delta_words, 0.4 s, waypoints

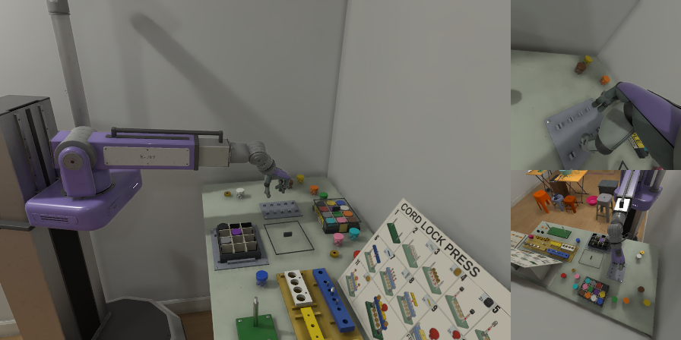R 89 657 1181, 0 100 1, 78 0 63, 53, tips 15 13 122, 23 82 123, 6 81 123, -9 31 78, -18 32 70. Base. Camera 1539, 1 43 90, 100 -1 0

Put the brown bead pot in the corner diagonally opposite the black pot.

R right 63 down 10 away 157 cw 24 open 1t500499500i500500500m500501500r500500499l501501500 B500500500
